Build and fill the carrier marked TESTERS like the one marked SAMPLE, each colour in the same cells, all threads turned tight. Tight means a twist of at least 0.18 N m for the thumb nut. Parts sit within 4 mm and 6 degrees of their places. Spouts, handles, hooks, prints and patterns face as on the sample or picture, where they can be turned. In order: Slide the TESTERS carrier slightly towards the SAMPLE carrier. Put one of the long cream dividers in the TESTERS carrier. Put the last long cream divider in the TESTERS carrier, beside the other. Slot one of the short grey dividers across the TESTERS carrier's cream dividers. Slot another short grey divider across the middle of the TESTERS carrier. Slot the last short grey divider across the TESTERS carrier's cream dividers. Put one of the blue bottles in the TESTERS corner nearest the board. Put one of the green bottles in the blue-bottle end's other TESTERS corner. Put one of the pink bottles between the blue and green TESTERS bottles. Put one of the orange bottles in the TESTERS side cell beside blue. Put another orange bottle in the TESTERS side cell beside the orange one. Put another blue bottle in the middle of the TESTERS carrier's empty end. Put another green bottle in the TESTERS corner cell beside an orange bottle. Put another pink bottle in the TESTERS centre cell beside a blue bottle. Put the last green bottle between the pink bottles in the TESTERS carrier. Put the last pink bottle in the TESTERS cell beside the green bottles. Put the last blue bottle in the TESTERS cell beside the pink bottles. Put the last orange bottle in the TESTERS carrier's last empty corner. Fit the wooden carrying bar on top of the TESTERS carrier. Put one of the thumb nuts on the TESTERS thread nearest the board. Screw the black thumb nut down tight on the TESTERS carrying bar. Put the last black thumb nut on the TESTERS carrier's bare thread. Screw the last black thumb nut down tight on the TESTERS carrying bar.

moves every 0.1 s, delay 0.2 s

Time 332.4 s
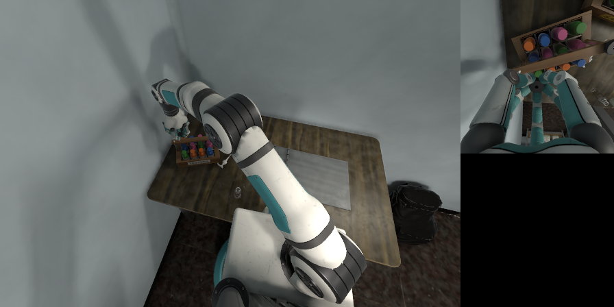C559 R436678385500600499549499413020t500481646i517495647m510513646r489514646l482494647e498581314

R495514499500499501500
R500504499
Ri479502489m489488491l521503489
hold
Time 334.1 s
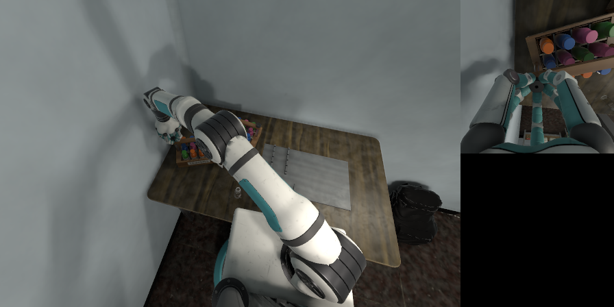C559 R430687385500600500551500414020t500481647i517494647m510513646r490514646l482494647e495588315

R501501499500542500500
R501499499500552500500
R501499499500554500500
R501499499500553500500
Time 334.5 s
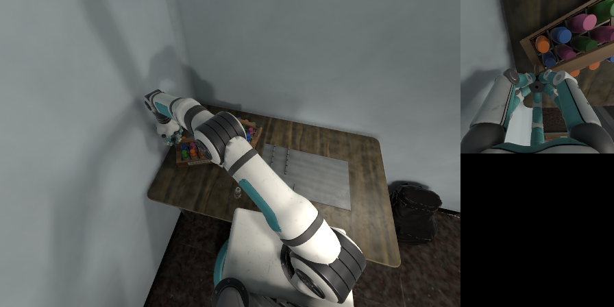C559 R430689385500600500522500402020t500481646i517494647m510513646r490514646l482495647e495589315

R501499499500553500500
R501499499500554500500
R501499499500554500500l522502488
R501499499500553500500
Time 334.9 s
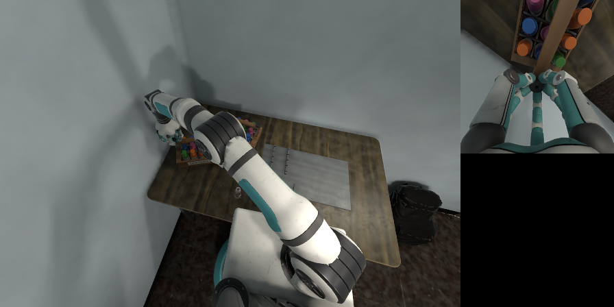C559 R430689385500600500447500415020t500481646i517494647m510513646r490514646l482495647e495589315

R501499499500553500500
R501499499500554500500
R501499500500554500500
R501499500500554500500
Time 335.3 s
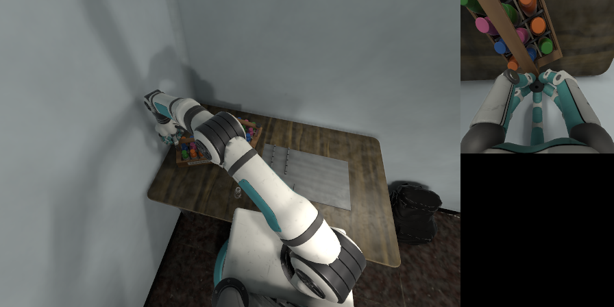C559 R430689386500600500402500478020t500481646i517494647m510513646r490514646l482495647e495589315

R501499499500553500500
R502499499500553500500
R502499499500554501500
R502499499500554501500
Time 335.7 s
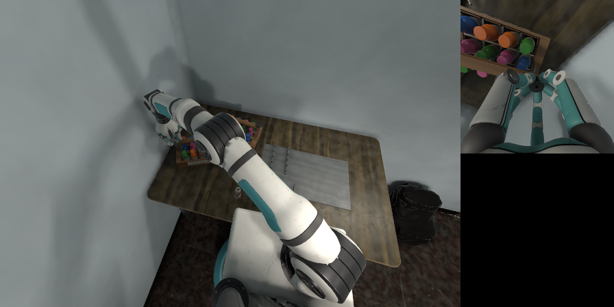C559 R430689386500600500422500562020t500481647i517494647m511513646r490514646l482495647e495590315

R502499499500553500500i479504488m488489491r510485490l522501488
R502499499500553500500
R502499499500550500500
R502499499500532500500
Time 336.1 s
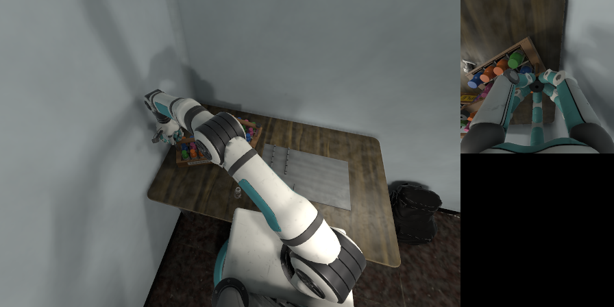C559 R430689386500600500489500599020t500481647i518494647m511513646r490514646l482494647e495590315

R501499499500512500500
hold
hold
Rt500511494i484503491m491492494r508489493l517502491
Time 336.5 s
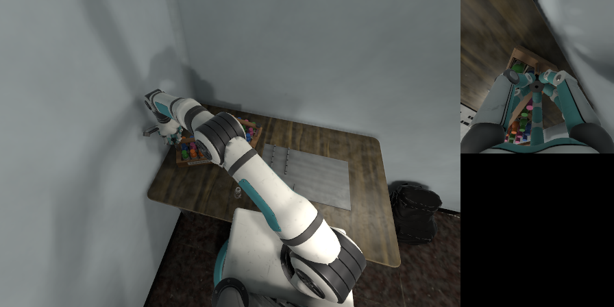C559 R430689386500600499527501596020t500481647i518494647m510513646r490514646l483494647e495590315

Rt500504498i494501497m497497498r503496498l506501497
R501499499501500500500t500499500i501500500m500501500r500501500l499500500
Rm500501500
Rm500501500r500501500
Rt500499500i501500500m500501500r500501500l500499500
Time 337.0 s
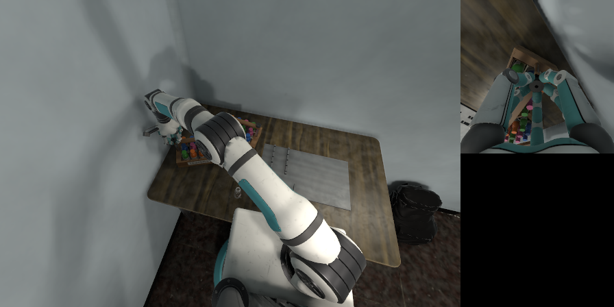C559 R430689386500600500527500596022t500479647i519494648m511514647r489515647l481494648e495590315

Rt500497499i502499499m502503499r498502499l498499499
Rt500494499i507498499m503506499r496506499l493497499
Ri505498499m503505500r496505500
R501499498t500498501l496499500
Rt500501501i501500500m501502501l499500500
